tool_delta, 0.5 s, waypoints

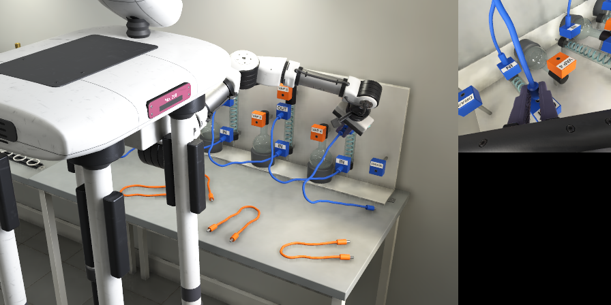R 361 755 1681, -15 78 61, -74 -50 45, 14. Base. Camera 999, 0 44 90, 100 -1 0

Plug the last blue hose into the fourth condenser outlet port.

R489500505500500500486 B500500500
